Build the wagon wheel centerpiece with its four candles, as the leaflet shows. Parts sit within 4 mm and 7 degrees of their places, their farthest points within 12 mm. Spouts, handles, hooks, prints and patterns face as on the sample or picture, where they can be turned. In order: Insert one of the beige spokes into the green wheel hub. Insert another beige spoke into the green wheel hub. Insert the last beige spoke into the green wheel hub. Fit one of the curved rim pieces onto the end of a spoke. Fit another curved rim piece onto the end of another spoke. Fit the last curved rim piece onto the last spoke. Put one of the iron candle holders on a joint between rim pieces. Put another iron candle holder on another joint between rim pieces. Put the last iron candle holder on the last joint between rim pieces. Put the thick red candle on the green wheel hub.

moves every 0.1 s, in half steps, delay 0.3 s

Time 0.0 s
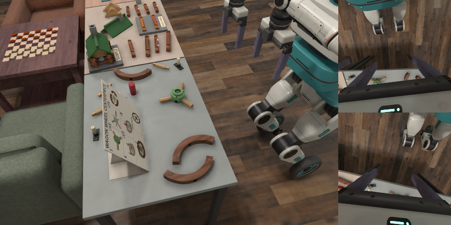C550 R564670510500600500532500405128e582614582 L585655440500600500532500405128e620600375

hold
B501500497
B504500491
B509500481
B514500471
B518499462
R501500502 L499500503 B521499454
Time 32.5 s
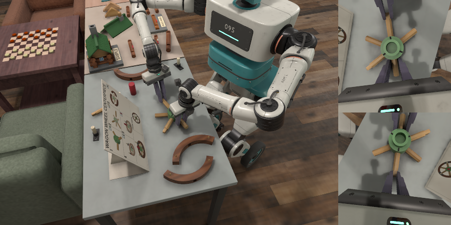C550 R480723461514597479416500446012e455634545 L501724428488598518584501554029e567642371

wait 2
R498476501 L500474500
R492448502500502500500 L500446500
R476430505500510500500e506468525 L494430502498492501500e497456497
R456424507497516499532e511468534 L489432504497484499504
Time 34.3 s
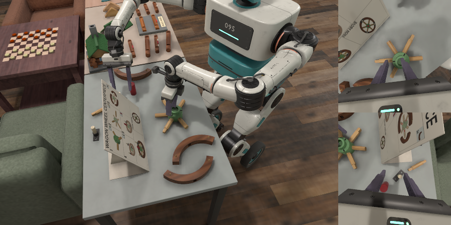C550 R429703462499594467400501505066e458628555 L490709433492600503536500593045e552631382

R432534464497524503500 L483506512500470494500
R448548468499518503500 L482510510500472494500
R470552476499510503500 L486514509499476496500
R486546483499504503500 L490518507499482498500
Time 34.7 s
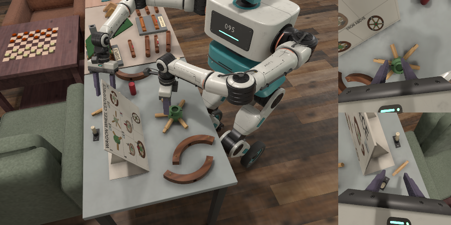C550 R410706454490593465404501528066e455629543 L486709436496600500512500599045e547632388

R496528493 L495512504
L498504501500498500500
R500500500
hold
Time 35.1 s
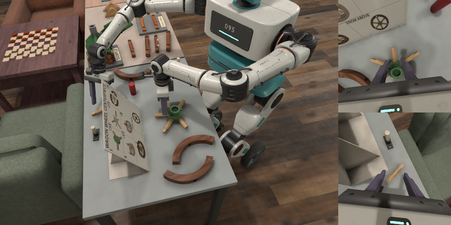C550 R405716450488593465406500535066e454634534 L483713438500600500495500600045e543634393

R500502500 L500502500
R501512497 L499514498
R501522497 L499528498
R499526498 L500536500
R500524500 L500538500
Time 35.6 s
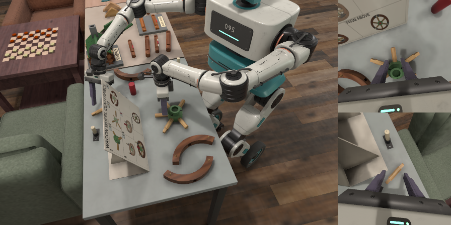C550 R404717450487593465406500535066e454635534 L483713438500600500495500600045e543634394

R500514500 L500534500
R500504500 L500528500
L500518500
hold
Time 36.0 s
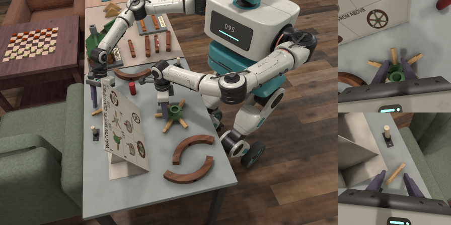C550 R404722449487593465406500534066e454637532 L483719437500600500495500600045e543638394

hold
R500500500500500500460 L500500500500500500460
R500500500500500500460 L500500500500500500460
R500500500500500500460 L500500500500500500460
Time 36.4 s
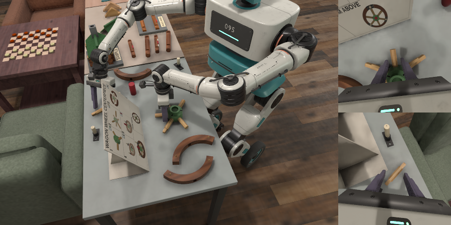C550 R405723449487593465406500534066e454638532 L483724437500600500495500600045e543641395

R500500500500500500460 L500498500502500499466
R500500500500500500460
R501502502500500500474
R500500500
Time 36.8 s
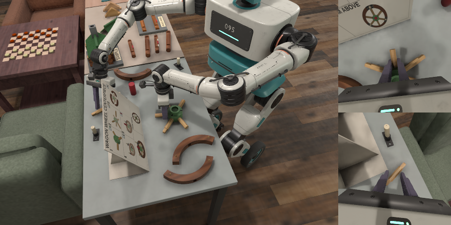C550 R405723449487593465406500534043e454638532 L483724437500600500495500600018e543641395

hold
hold
hold
R501476502 L501498496500488500500
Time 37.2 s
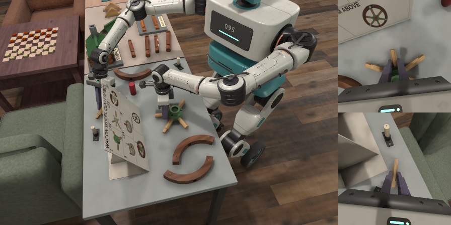C550 R404723449487593465406500535018e454638533 L483724437500600500495500600019e543641395

R505452503 L501498489500474500500
R516432512500496500500 L504498486500468500500
R529428527500492500500e504460547 L506498486500464500500e504500492
R544438541499490498500 L507498487499462498500e506496492
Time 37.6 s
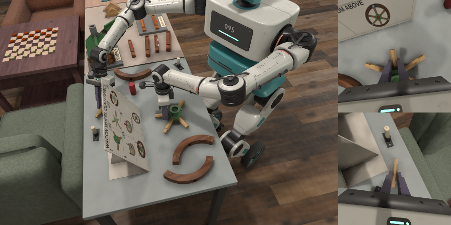C550 R405719450487593465406500535018e454637533 L483724437499600500489500599019e543641395

R558454551501488497500 L507498487499462498500
R564472558502486499500 L508498485501464497500
R569482560499484498500 L510498484501464497500
R573492561499484498500 L510498484501462497500
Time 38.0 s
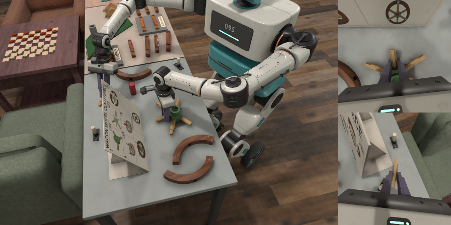C550 R412705456489593464404500529018e455629544 L484724434499600499463500593019e544640392

R578496556501482497500 L512498486501464497500
R582500548501482497500 L513498488501464497500
R588502540500482500500 L515498489501464497500
R592502528500482500500 L516498491501464497500
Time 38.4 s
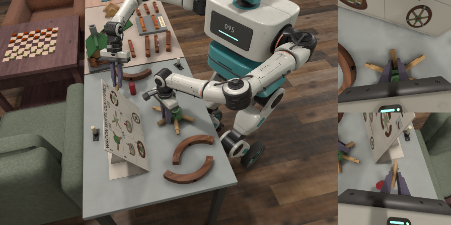C550 R428702469493592463402500518018e461628561 L485724431499600499438500579019e546640390

R593500515501480497500 L517498493501464497500
R594500505501480497500 L515498493501464497500
R594500494499482498500e503494503 L515496493501462497500e503500495
R593502482499484498500 L517496493501464497500e509496489
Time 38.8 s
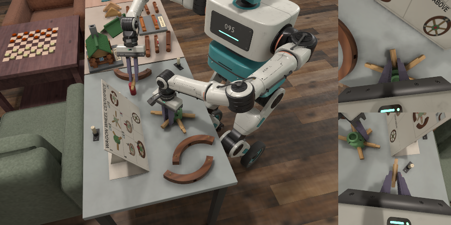C550 R447702477498593462400499504018e468630574 L488724428499600499419500559019e548640387

R590506474500484500500 L517496493502464499500
R584516472502484499500 L516496497502464499500
R577522470499486498500 L516496499502464499500
R566532471499488498500e473500454 L515496502502464499500
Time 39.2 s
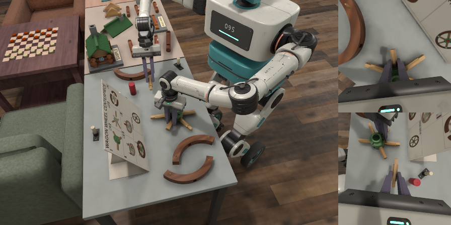C550 R468702474503593462400500491018e469630575 L491724426500600498406500534019e550640385

R556542472499490498500e472502450 L515496502502464499500
R540550475500494500500 L516496504502464499500
R529554479500496500500 L514496504502464499500
R516550483 L514498504502468499500
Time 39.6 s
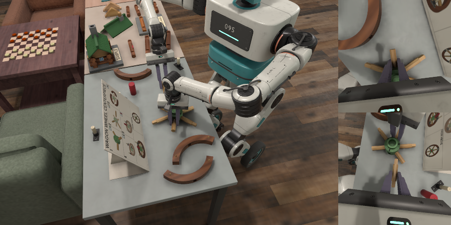C550 R482707469507593463402500482018e463630566 L494724426500600498401500510019e552640383

R507542487 L511498503504474499500
R503524495 L507498502504484499500
hold
hold
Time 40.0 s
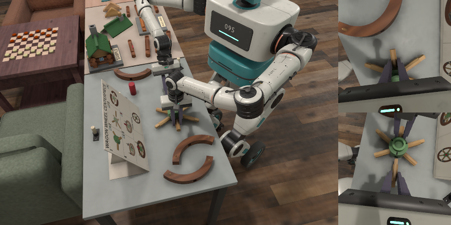C550 R489720463509593464402500478018e458634555 L497724426500600498402500482019e554640381

hold
R499498490 L503498501500502500500
R499498482 L501500502500500500500
R502498479498500501500 L501500504
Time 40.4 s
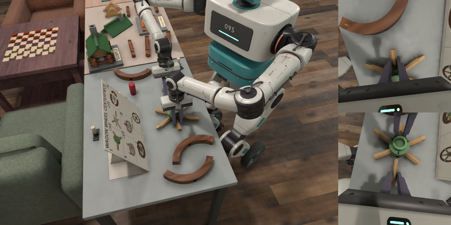C550 R489721463509593464402500478018e458635554 L497724426500600498403500477019e554640381

R506496477496500499500 L499500509502502499500
R506494473493498498500 L498498515504502501500
R507490462489498499500 L497498524505502503500
R511488453485498498500 L495498533509504503500
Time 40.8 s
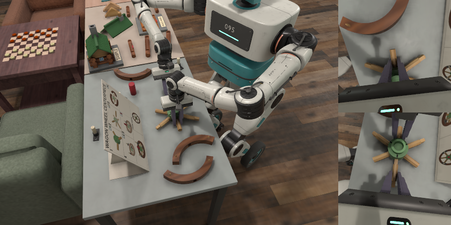C550 R489721460508593464402500478018e457636551 L497724426500600498403500476019e554640381

R511488448483498499500 L493496540
R513486446482498497500e495502478 L493496546512506505500
R511484446482498497500 L493496550514506504500
R509484453 L493496550
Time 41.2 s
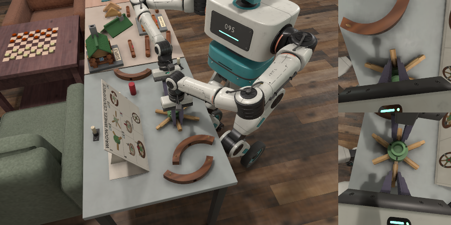C550 R490722457508593464402500478018e456636548 L498724426500600498403500476019e554640381

R509484453
R509484453
hold
R507484456 L493496550
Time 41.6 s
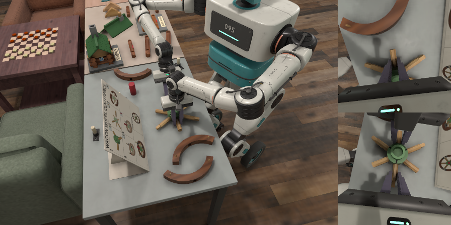C550 R491722455508593464402500478017e455636544 L498724426500600498403500477019e554641381

R506488465485498498500 L493496540511504503500
R504490478489498499500 L497498524507502502500
R501494489494500500500 L498498513504500501500
R499496498498500501500 L501500502500500500500
R498498501 L500500500
R499498503
hold
R499498504
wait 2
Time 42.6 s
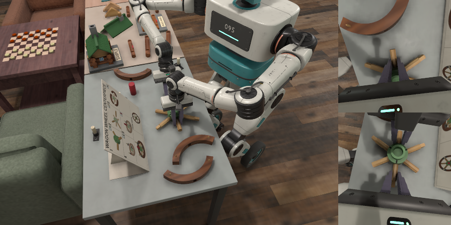C550 R490722455508593464403500478017e455636544 L498724426500600498403500477019e554640381

hold
hold
R499498503500500500523 L500500500500500500522
hold
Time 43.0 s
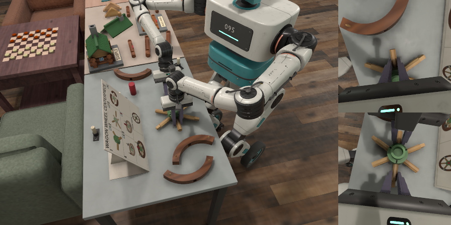C550 R490722455508593464403500478017e455636545 L497724426500600498403500477019e554640381

hold
hold
hold
hold
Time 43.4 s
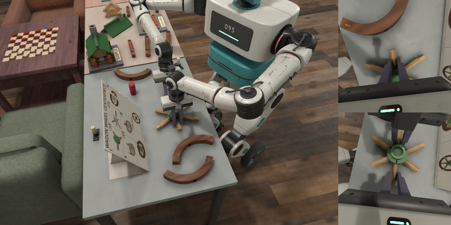C550 R490722455508593464403500478017e455636545 L497724426500600498403500477019e554640381

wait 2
R500482500500498500500 L501478497500506500500
R499464496502494499504 L505458494500516500513
R498466492502486499500 L508460491500526500500
R497478490503480501500 L509474489502534499500
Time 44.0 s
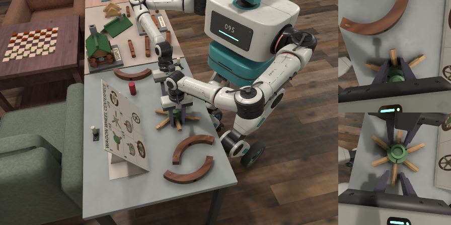C550 R490721455508593464403500477040e455636545 L498724426500600498403500477041e554640381

R496488489503476501500 L509484489502536499500
R496492487503474501500e495484478 L509490487500538500500e506498494
R494494487503474501500 L509494487500538500500e512492490
R494496487503472501500 L509496489500536500500e512490490
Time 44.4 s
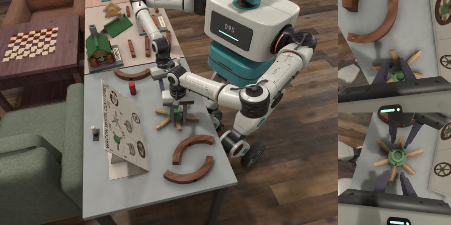C550 R490714454512593466406500466045e455632545 L499716424500600499400500499046e556636378

R494496487504472501500 L509496489500536500500e512494490
R494496487503472503500 L509498489500538500500e512496490
R494496487503472503500 L509498487500538500500e514496490
R494496487503474503500 L509496489502536499500e514494490
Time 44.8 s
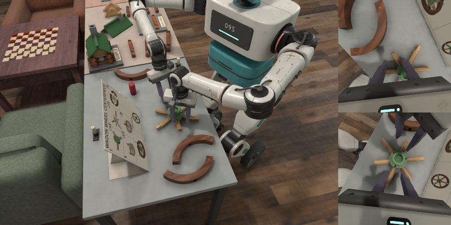C550 R489713451517594471414500450044e454629540 L501715421499600499403500523054e559634376

R494496487503474501500 L511498488502536499500
R494496487503472501500 L510498486499538498500
R494496487501472504500 L510496484499538498500
R494496487501474504500 L512496484500536500500
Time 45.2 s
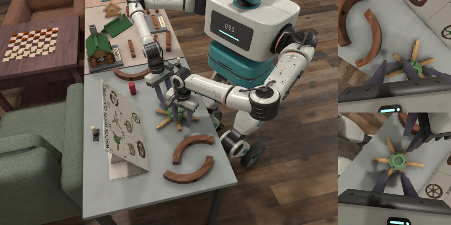C550 R487712448521595477426500432044e454629533 L503714419499600499414499550054e562633374

R492496488503476503500 L514496483500536500500
R493498490503476503500 L516496483500538500500
R493498490501476502500 L516496478500538500500
R495498489501476502500 L519496473500538500500
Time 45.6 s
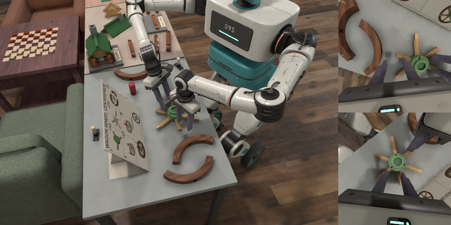C550 R486711445523596484444500417044e454629528 L506714415499600500434500575054e565633371

R495500489501478504500 L529494464499536498500
R495502489501480504500 L536492455499534498500
R497504490501482502500 L535498456500528500500
R498506492501486502500 L527506466500520500500
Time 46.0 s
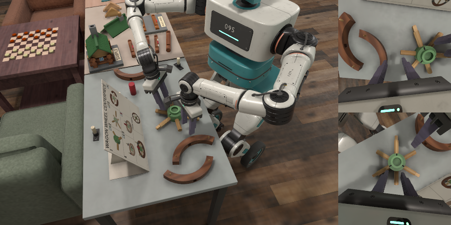C550 R484711443524596489458500409044e454629522 L509713411499600500456500590054e570632368

L515506481499512498500
hold
hold
hold
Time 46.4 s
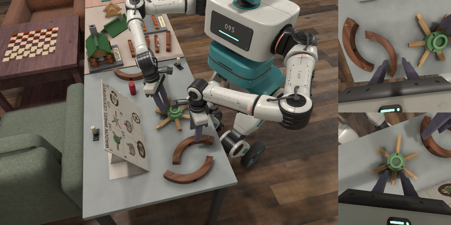C550 R484712441524597493471501404044e454630518 L516712402499600500476500597054e580631364

R498514501 L498516501
R498530501 L498530501
R499538503 L500538500
R500538500 L500536500501498502500
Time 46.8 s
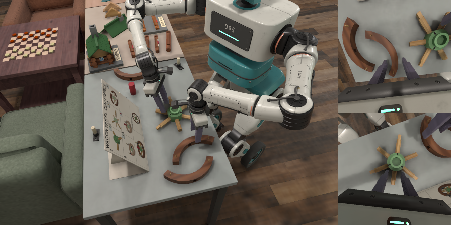C550 R483712441523597494472500404044e454630517 L517713401500600500478500597054e580631364

R500534500 L500534500
R500528500e501506496 L499530498500500500500
R500518500 L498518501e496500501
Le498496501
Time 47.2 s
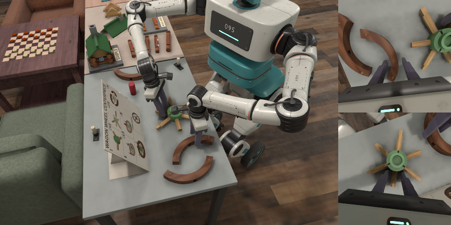C550 R483720441523597494472501404044e454633517 L516721401500600500477500597054e579635364

L500498500
R500500500500500500460 L503500501500500500460
R500500500500500500460 L500500500500500500460
R500498500500500500460 L500500500500500500460
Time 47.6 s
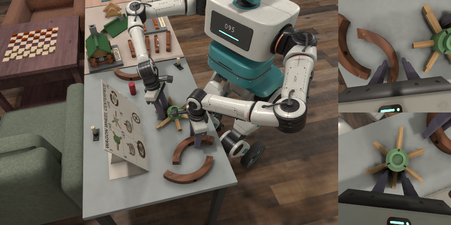C550 R483723441523597494472500404044e455634516 L516724401500600500477500597054e579637364

R500500500500500500461 L500500500500500500460
L500500500500500500472
hold
hold
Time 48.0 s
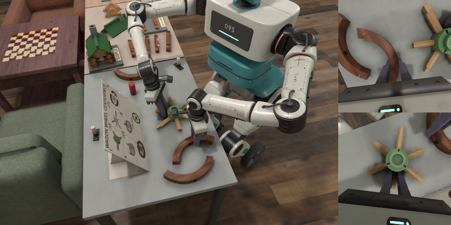C550 R483723441523597494471500404018e455634516 L516724401500600500477500597027e579637364

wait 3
R499498498500492500500 L508478504500506500500
R500498494500486500500 L517458507500512500500
R500498492500480500500 L529458514500522500500
R500498492500480500500 L539468519500532500500
R500498492500478500500 L546480519500536500500
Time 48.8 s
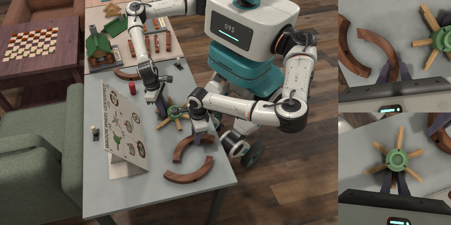C550 R483723441523597494473500404018e455634516 L517723401500600500479500598027e579636364

R501498491500478500500 L546490521500536500500
R501498491500478500500 L546496521499536498500
R501498491500476500500 L546498521499536498500
R501498491500476500500 L543498522500536500500
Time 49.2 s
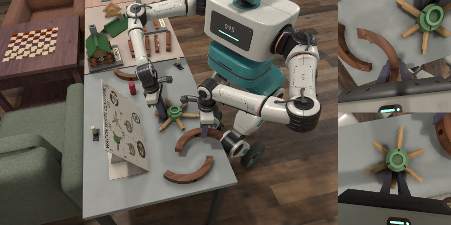C550 R483723439524597498489500401019e455635512 L526715405499600500504500600027e585632362

R501498491500476500500 L539498524500536500500e514490498
R502498493501478497500 L533500525500536500500
R502498493501478497500 L527500527502536499500
R504498492501478497500 L521500529502536499500
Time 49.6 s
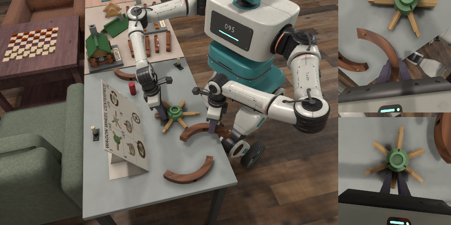C550 R483723437524597501504500400019e457636507 L535715409500600499528501596027e590632360

R503498491499478498500 L515500529500536500500
R504498492499478498500 L509498531500536500500
R504498492499480498500 L506498534500536500500
R504498492501484497500 L499500536500536500500
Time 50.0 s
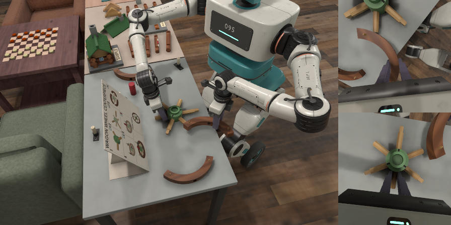C550 R483723435523597505521501402019e458636503 L541715415500600500554500584027e590631360

R503500495501486497500 L493500538500536500500
R503500497501490497500 L487498540500536500500
L483498541501534502500
R502500499 L479500542501534502500e452494521
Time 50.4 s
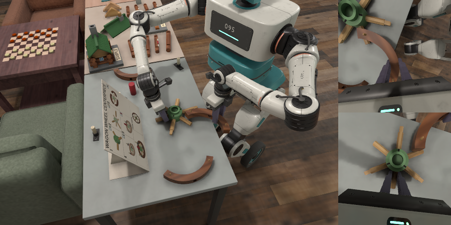C550 R483723433522597509536500407019e459637499 L542715424500600500578500563027e584631362

L477502541503534501500
L476504539500534500500
L476508537500532500500
L475514535501532502500
